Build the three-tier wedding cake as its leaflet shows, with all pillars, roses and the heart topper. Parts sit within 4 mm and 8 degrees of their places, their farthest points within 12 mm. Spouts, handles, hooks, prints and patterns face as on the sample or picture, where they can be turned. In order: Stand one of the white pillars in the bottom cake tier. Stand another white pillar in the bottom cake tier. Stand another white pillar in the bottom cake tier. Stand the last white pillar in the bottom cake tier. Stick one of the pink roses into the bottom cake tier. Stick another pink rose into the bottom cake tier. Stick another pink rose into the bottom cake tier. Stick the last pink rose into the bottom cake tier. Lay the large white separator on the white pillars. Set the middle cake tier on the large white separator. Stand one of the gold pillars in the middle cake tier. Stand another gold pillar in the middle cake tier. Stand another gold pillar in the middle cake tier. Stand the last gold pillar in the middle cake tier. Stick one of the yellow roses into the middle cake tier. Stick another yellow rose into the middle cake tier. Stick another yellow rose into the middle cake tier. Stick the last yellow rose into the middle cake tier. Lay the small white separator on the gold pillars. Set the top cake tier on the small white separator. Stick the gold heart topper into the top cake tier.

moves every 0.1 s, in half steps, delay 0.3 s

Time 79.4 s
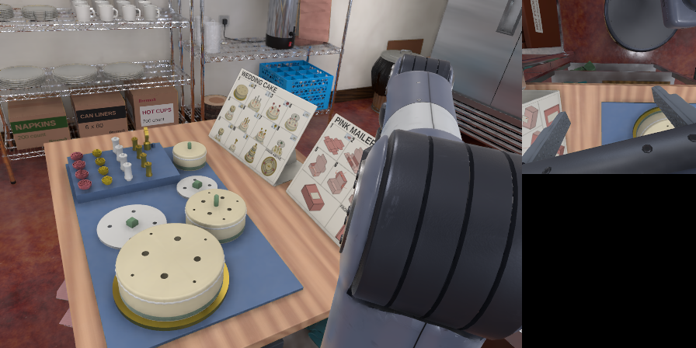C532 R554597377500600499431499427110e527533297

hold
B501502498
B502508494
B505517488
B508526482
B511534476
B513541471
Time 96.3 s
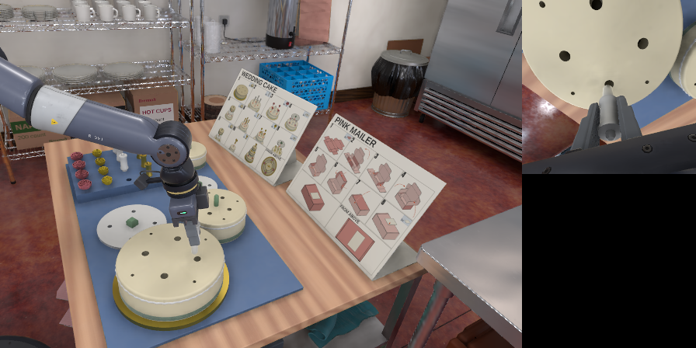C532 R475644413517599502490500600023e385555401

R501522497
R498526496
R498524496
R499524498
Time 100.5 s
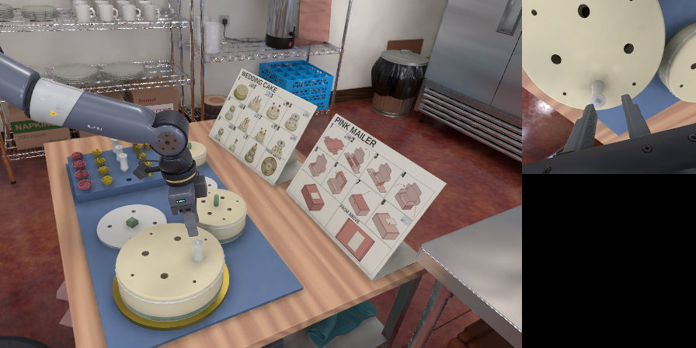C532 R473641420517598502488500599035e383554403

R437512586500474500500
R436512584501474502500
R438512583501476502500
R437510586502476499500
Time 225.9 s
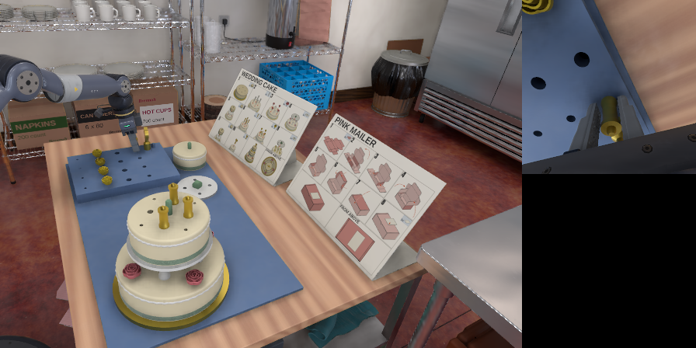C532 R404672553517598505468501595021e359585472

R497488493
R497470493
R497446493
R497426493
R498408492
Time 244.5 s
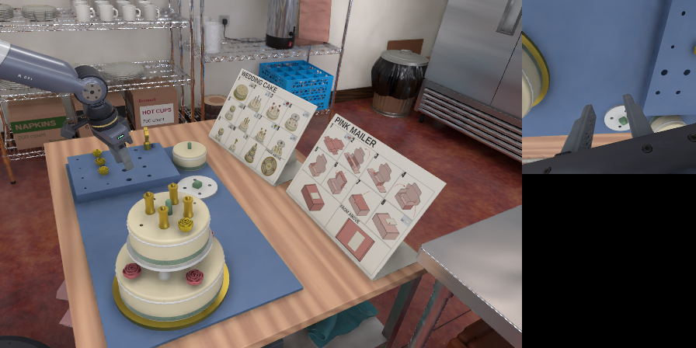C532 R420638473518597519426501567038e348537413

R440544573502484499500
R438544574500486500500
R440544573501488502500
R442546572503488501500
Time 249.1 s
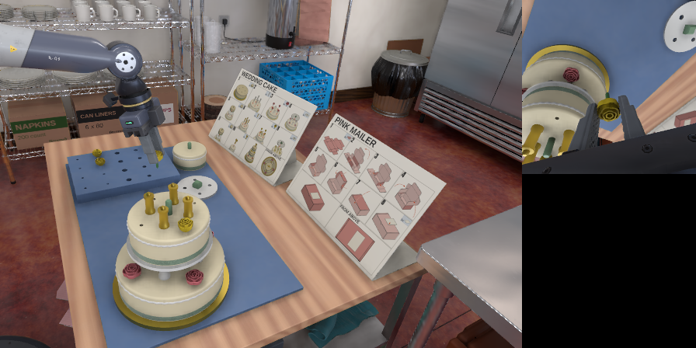C532 R449619451525597495520500598027e358540414

R562480430499534498500
R563494428499526498500
R556512437500518500500
R539534457
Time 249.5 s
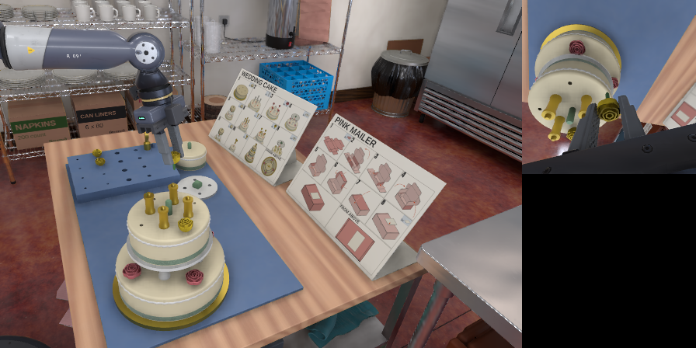C532 R462611437522597488547500588027e366544412

R521544474
R506536486
R501522493
R498510496
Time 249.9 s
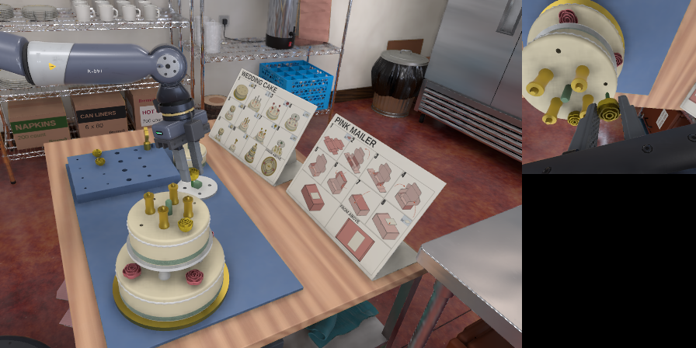C532 R473615426521597485557500582027e376550410

hold
R498502496
hold
hold
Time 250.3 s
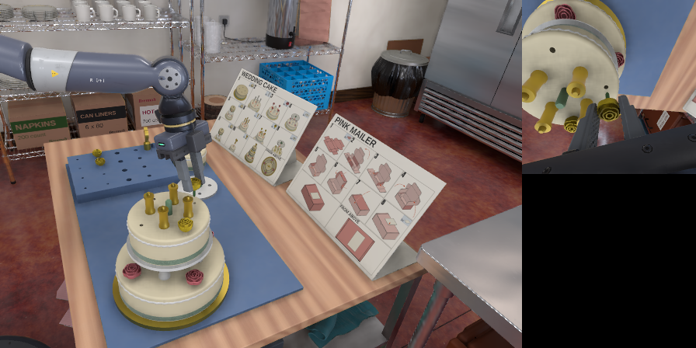C532 R473619426521597485556500583027e377551410

hold
hold
R498502496
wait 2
R497512495
R498522492
R499526494
R500524496
R498524496
R498526496
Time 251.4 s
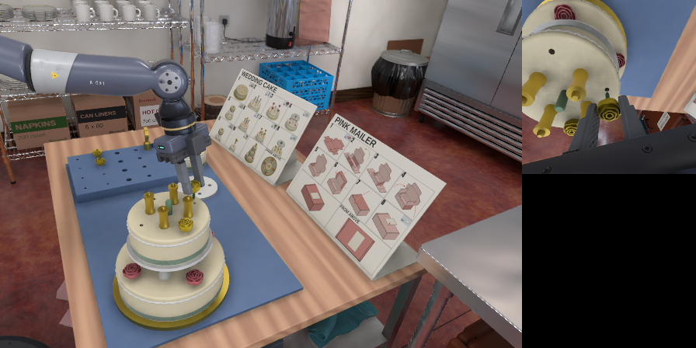C532 R473621425521597485556500583027e378551409

R498530496
R498532496
R498524496
hold
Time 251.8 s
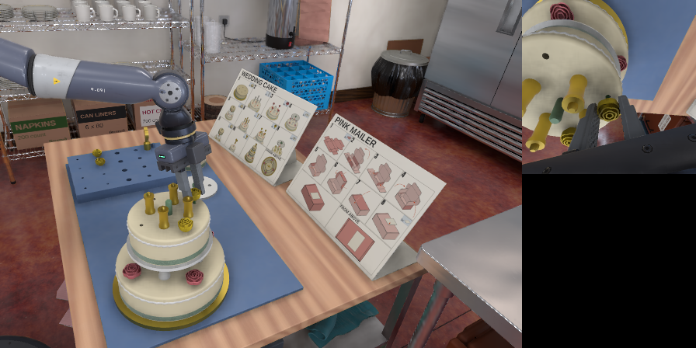C532 R473626425522597485556500583027e378551410

R498512496
R498506496
R498504496
hold
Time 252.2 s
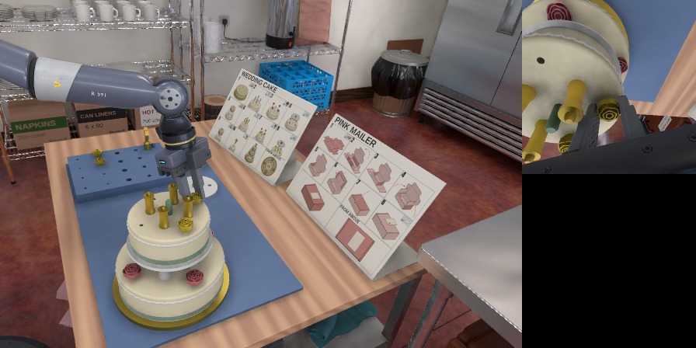C532 R473628425522596485556500583027e379552410

hold
R498504496500500500511
hold
hold
hold
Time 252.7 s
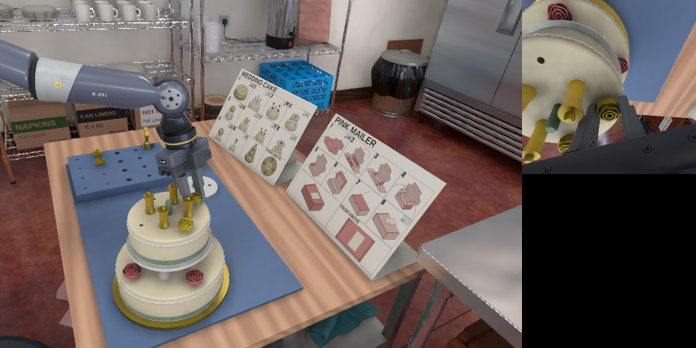C532 R473628425521597485556500583027e379552410

R497490495
R497472495
R495448498
R493426503
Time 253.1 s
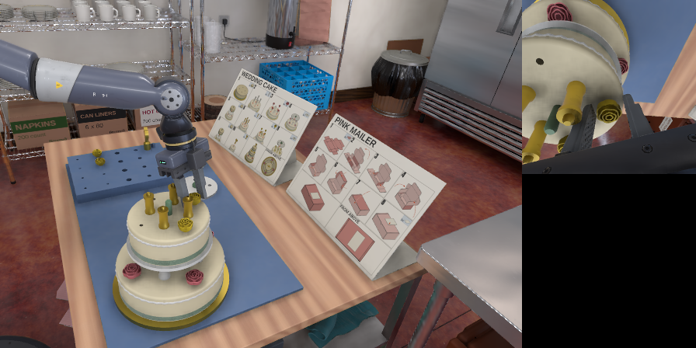C532 R473629425521597485556501583038e379552410

R481422516502498499500
R465436533500494500500
R447462552500484500500
R437492563500474500500
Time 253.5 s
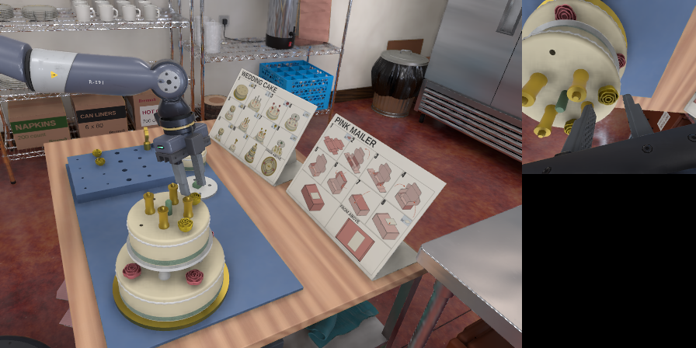C532 R473618426521596485556500583038e377550410

R433514568500468500500
R436528566501464502500
R439536563501462502500
R443538561500464500500
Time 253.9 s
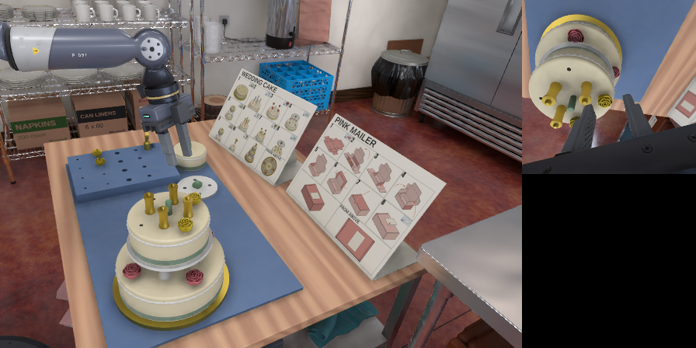C532 R463609437523596487547500589038e367544412

R441540562500464500500
R440540560501462502500
R440540560503462501500
R442540559502462499500
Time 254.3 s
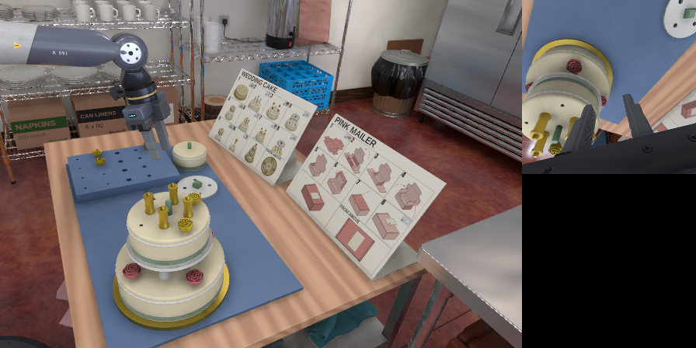C532 R450616452526596494521501598038e358541414

R442540559500462500500
R440540560501462502500
R441540562501462502500
R440540560500462500500
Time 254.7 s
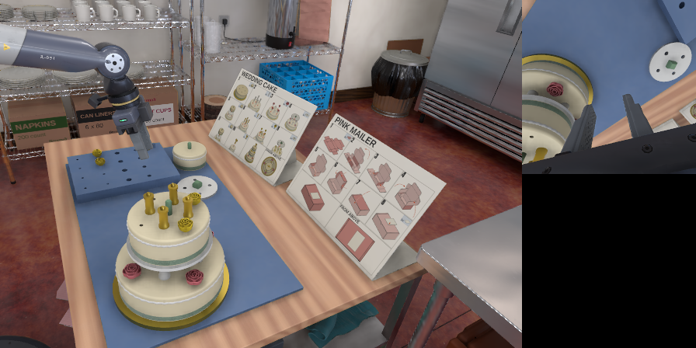C532 R437624466526596502492500600038e353539416

R440540560500464500500
R440540560501464502500
R440540560501462502500
R440540560502462499500
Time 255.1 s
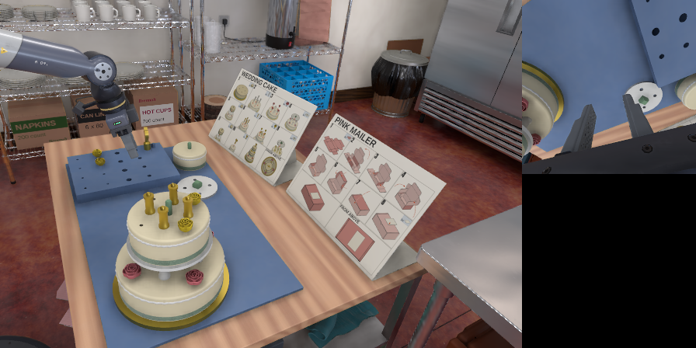C532 R424633480525597508464501593038e350539420

R438540561502462499500
R440538560501464502500
R439538558501464502500
R439538558502462499500
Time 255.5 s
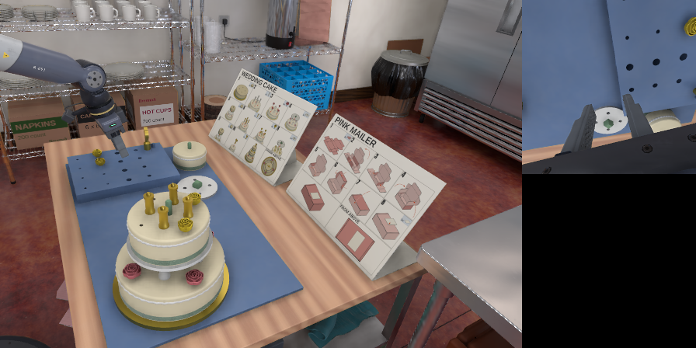C532 R411642494521597515439501579038e349540426

R436542562502464499500
R436544564500466500500
R436548562501472502500
R446552553501484502500
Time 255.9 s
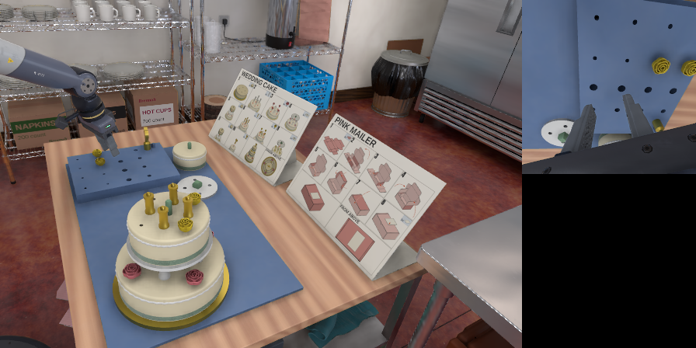C532 R398650508516597520419501559038e349543434

R462552536502492499500
R479554517
R493548503
R499536498501500502500
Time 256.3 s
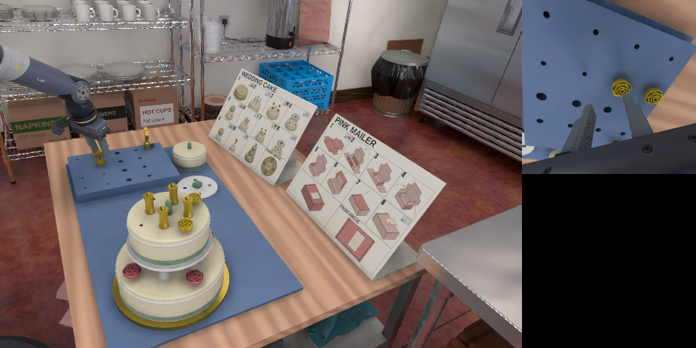C532 R385661522511597523409500542038e348549445

R498522496
hold
hold
hold
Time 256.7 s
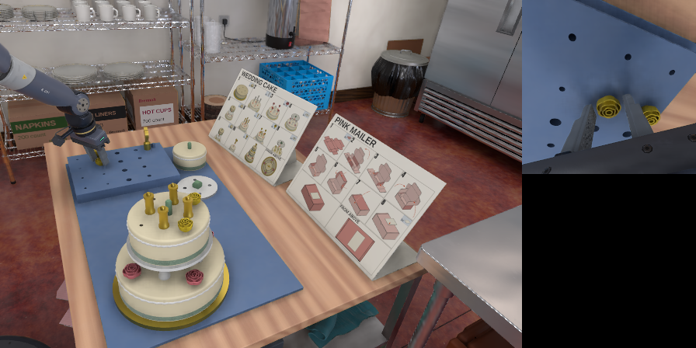C532 R383671525511597523409500541038e349554451

hold
hold
R501498497
hold
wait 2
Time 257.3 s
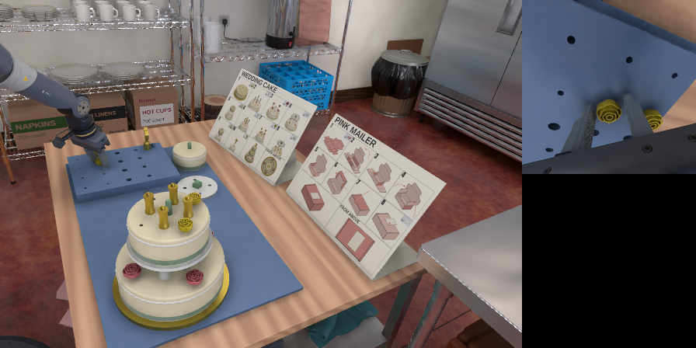C532 R382672525511597523409500541038e349554451

R498500496500500500462
hold
hold
hold
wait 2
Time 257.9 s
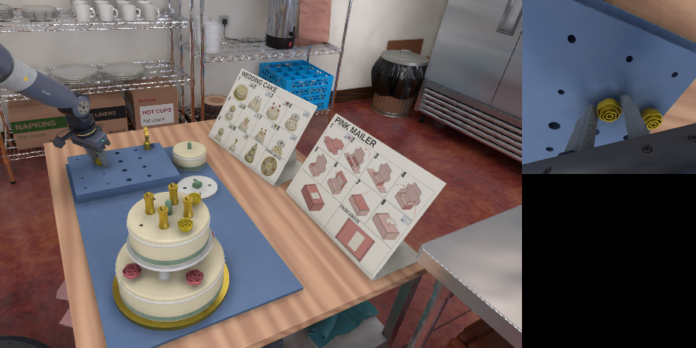C532 R383672525511597523409500541029e349554451

R501490497
R500472496
R502454490
R507442481
R519440462500502500500
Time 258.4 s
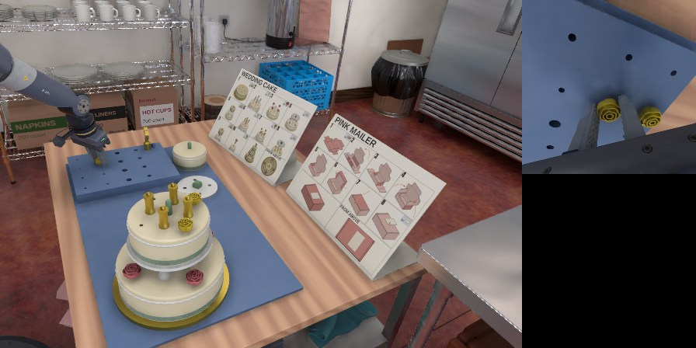C532 R383670525511597523409500541027e349554451

R534442437500504500500
R543448419500508500500
R548454410500512500500
R550458410500512500500
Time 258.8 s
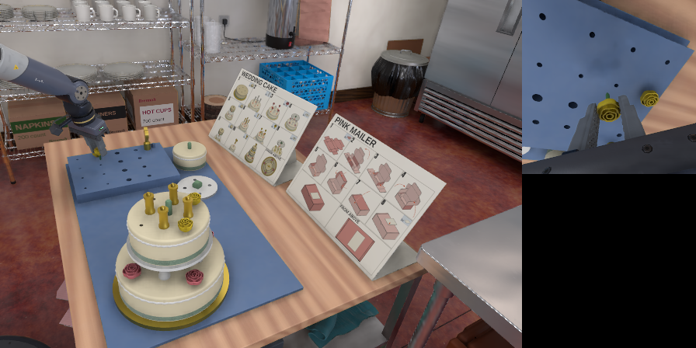C532 R386658519511597523409500542027e347548443

R551458409500512500500
R550460410497514499500
R550460410497514499500
R550458410500514500500
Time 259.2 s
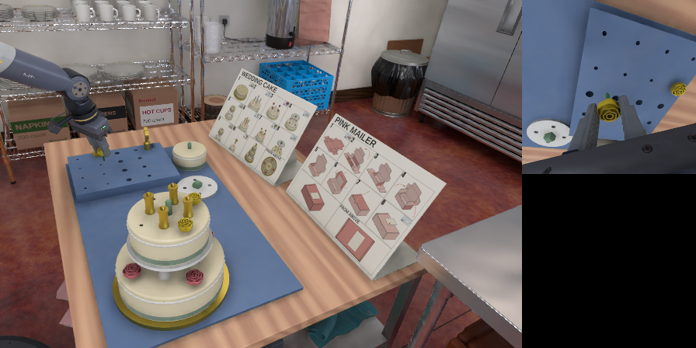C532 R396648501513596523413500549027e347541429

R550458410500514500500
R550458410500514500500
R551458409499514498500
R551458407499514498500
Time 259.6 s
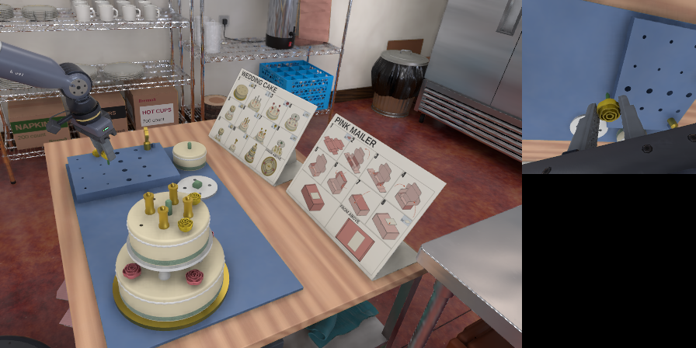C532 R407639481515597521419500558027e344537416

R549460408498514501500
R551460407498514501500
R551460409500514500500
R551458409499514498500
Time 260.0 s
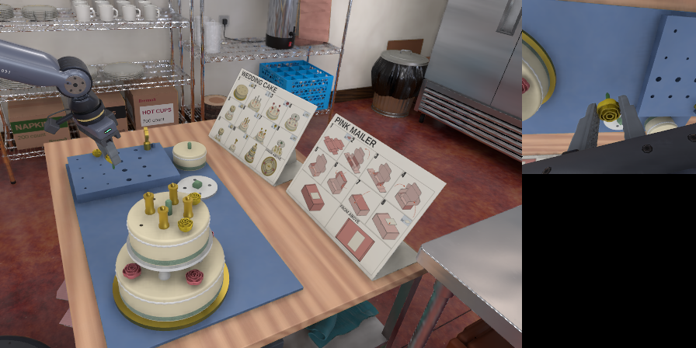C532 R418629462517596520425500566027e341534408

R551460407499514498500
R549462408500514500500
R549462408498514501500
R551466407498514501500
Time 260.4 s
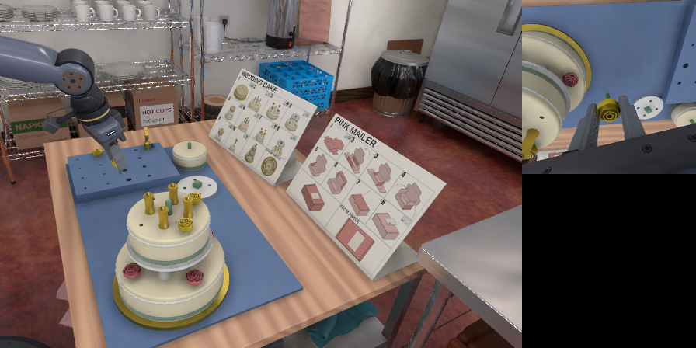C532 R429620443519597518432500574027e340534403

R552470406500512500500
R551484407500510500500
R548502410499508498500
R538522426
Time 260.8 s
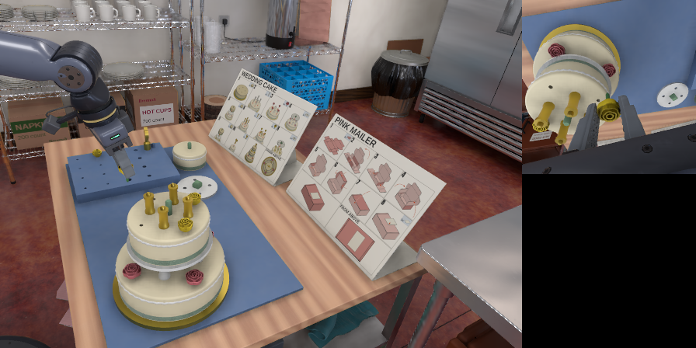C532 R440612423521597516440500580027e343534400

R525540450
R514542473500502500500
R505536487
R499522494
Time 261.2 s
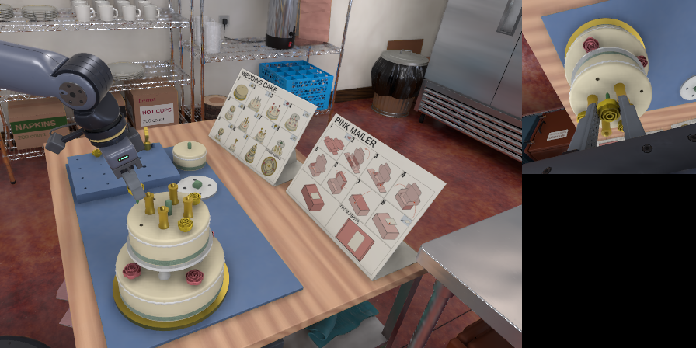C532 R449613407522596515444500583027e351536396

hold
hold
R500502496
hold
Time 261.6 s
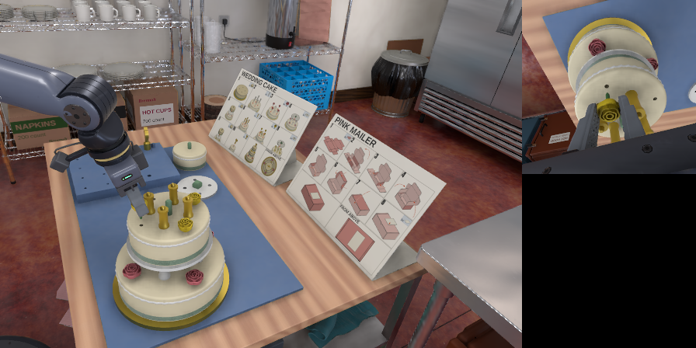C532 R450619405522597514445500583027e355538395

hold
R498502496
R498504496
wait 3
R497512495
R497520495
R498524496
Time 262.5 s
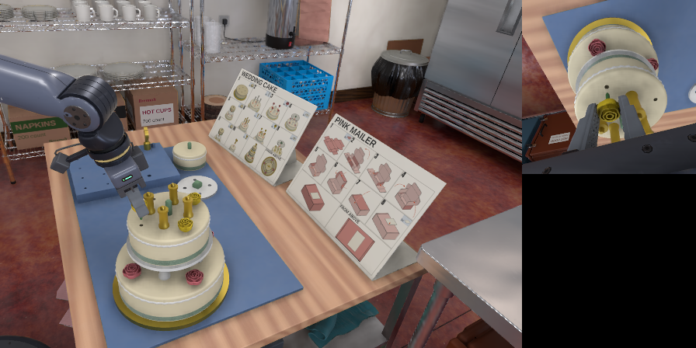C532 R450620405522597514445500583027e355538395

R498526496
R500524496
R500524496
R500530496
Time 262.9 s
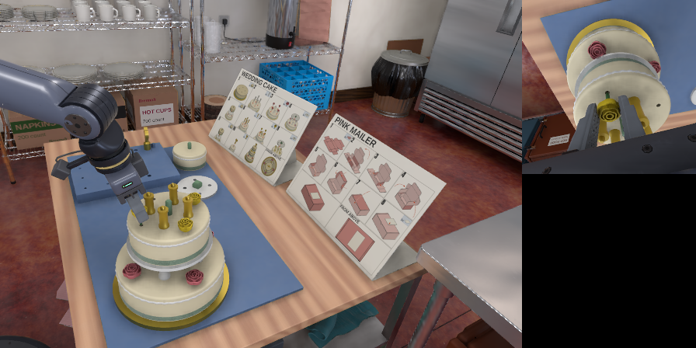C532 R450624405522597514445500583027e356538395

R500532496
R500522496
R498518496498500501500
R498512496
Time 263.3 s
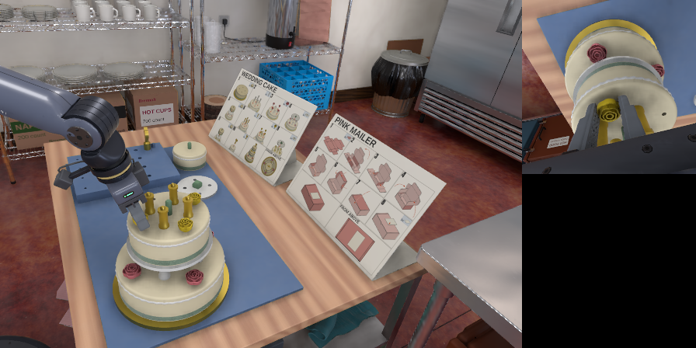C532 R450628405522596515445500583028e358539395

R498506496
R497504495
hold
hold
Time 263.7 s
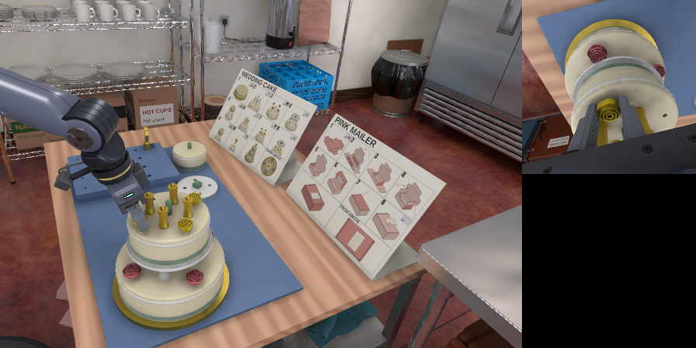C532 R450628405522596514445500583027e358539395

R498504496500500500511
hold
hold
R500502496
R500498496
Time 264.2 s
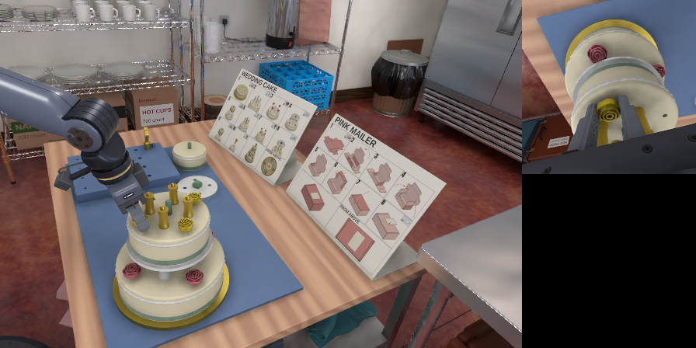C532 R450628405522596514445500583030e358539395

R500484496
R498464496
R495442503
R490430511
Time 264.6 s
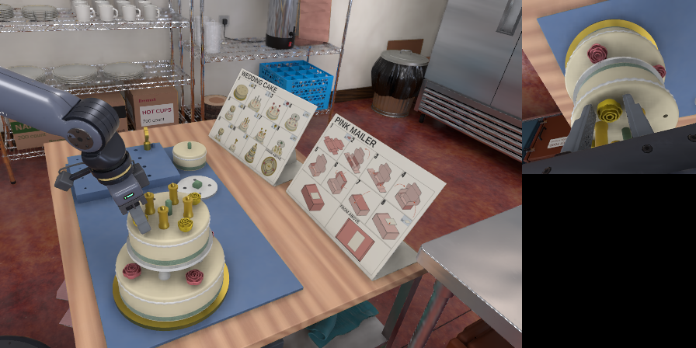C532 R450628405522597514445501583038e358539395

R477442535500498500500
R463464558501496502500
R454488575501492502500
R450510584500490500500
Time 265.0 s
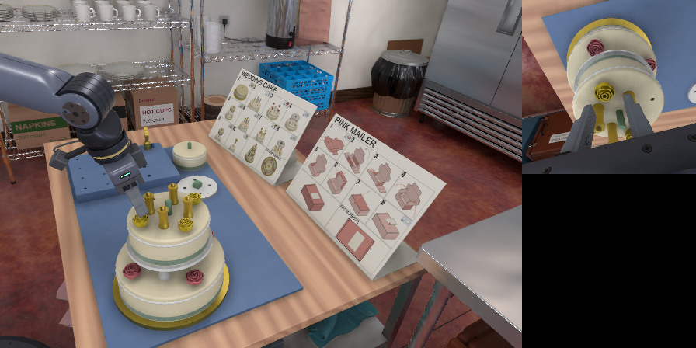C532 R449617406522596514445501583038e353537396

R449524587502488499500
R450530584503486501500
R448536585501486502500
R450538584500486500500
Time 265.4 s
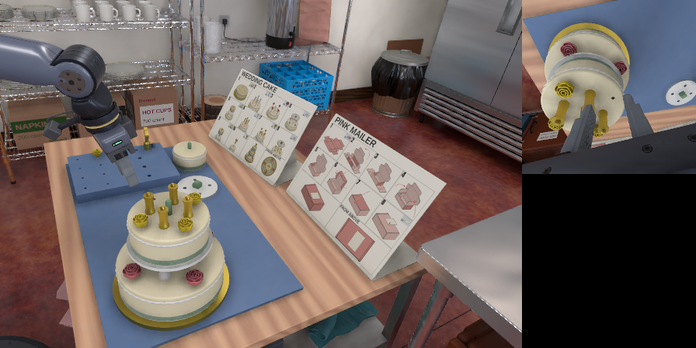C532 R440613423521597514441501580038e345535399

R448538585502486499500
R450538584503486501500
R450538584501484502500
R450540584501484502500
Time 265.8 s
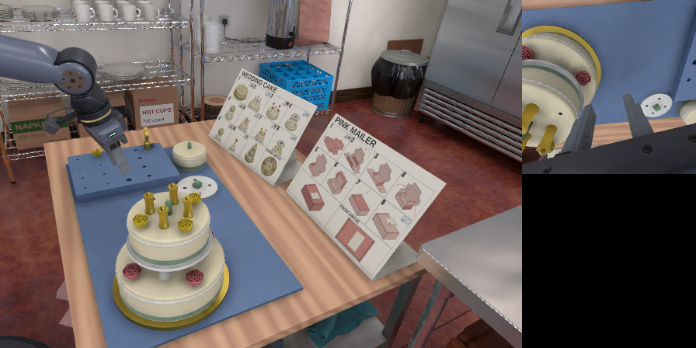C532 R429620442520597516433501574038e340534402

R450540584503486501500
R450538582502486499500
R449538582500486500500
R448538585501486502500
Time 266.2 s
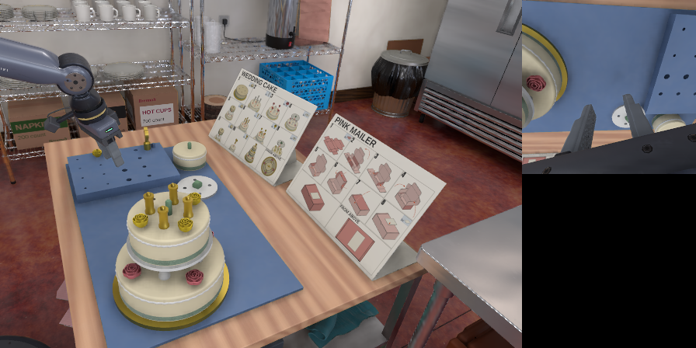C532 R418629462517597519425501566038e341534407

R450536584503486501500
R451536583503484501500
R450538584503484501500
R450538584502486499500
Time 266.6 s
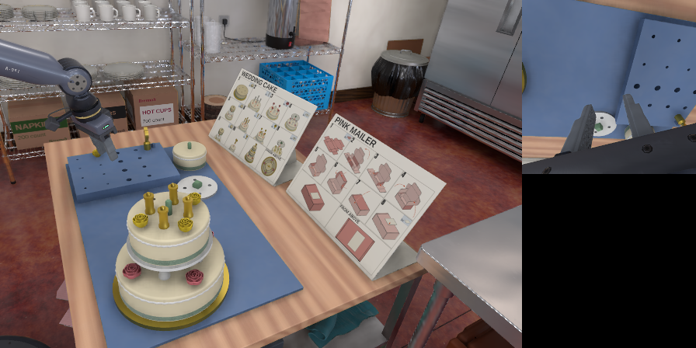C532 R407637481515597520418501558038e343536415

R450538584500486500500
R450536584501486502500
R450536584501486502500
R448538585502486499500
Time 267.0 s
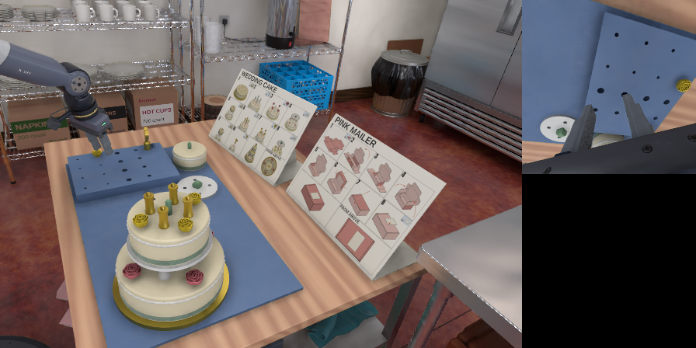C532 R396645500513597522412501548038e345540426

R448540585502488499500
R451538579503490501500
R458542569
R466546554500496500500
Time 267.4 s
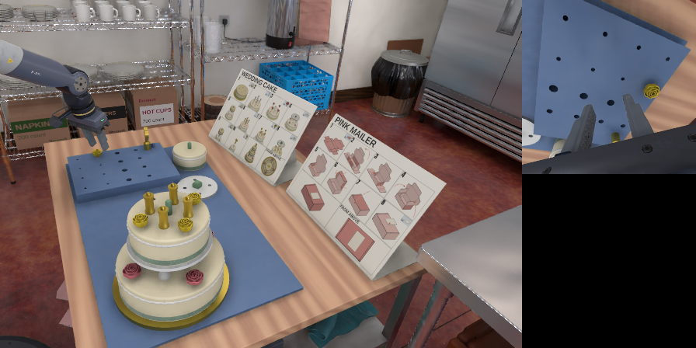C532 R386653520510597523408501539038e346546440

R480550532
R492550511
R497540499503500501500
R498528496
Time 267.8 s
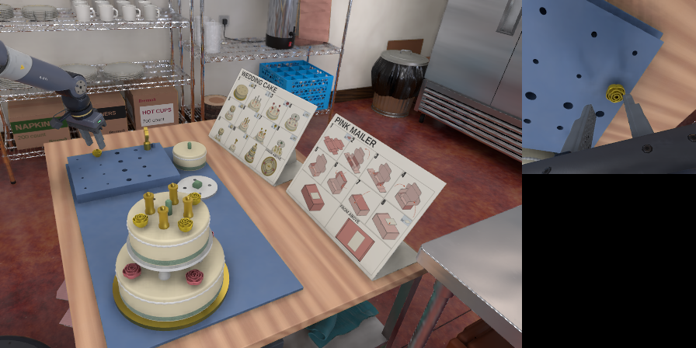C532 R377663536509597523406501534038e345554453

R500514496
hold
hold
hold
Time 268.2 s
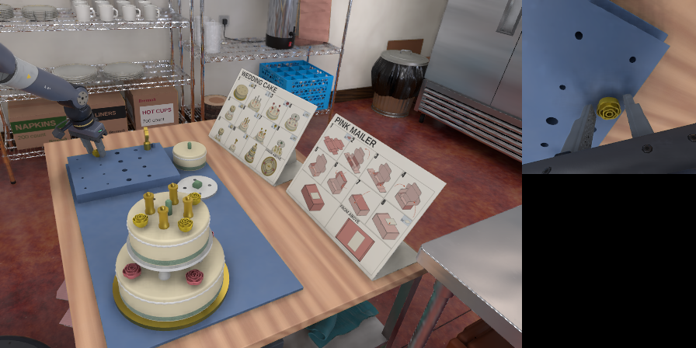C532 R376671538509597524406500534038e346559457

hold
hold
R499498498
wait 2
R498500496
hold
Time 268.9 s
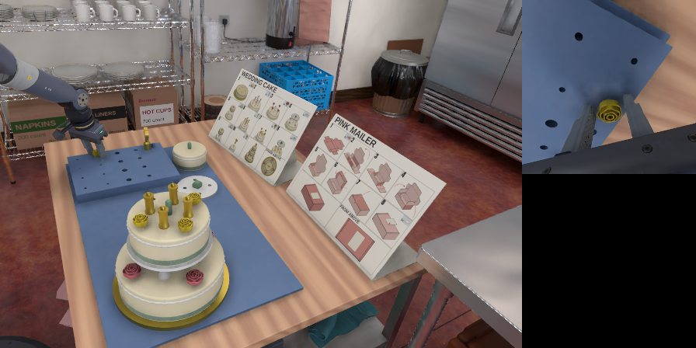C532 R376672538509597524406500534038e347559458

R498500496500500500461
hold
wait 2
R498496496
R498480496
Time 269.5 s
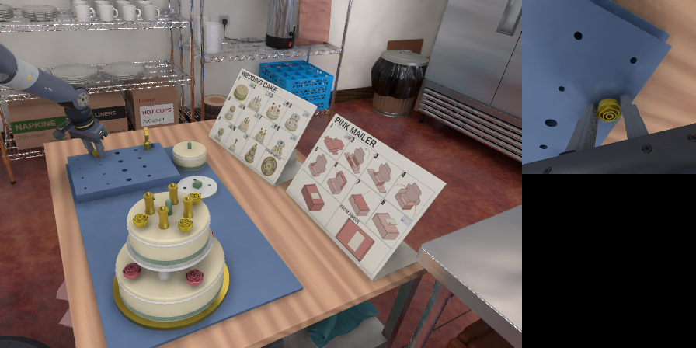C532 R376672538509597524406500534028e347559458

R500460496
R506446486
R517440472500504500500
R534444446500514500500
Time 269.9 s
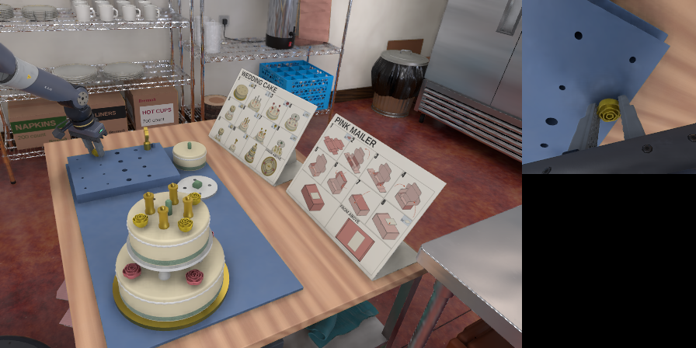C532 R375670538509597524406500534027e346558457

R551450427500524500500
R553460421500532500500
R548472428500538500500
R546476434500540500500
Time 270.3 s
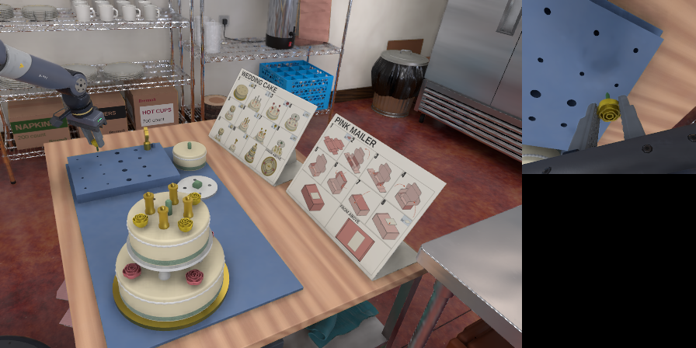C532 R380658532510597524407500538027e346551449

R544476434500538500500
R544474434500538500500
R544474434500538500500
R545474432499540498500
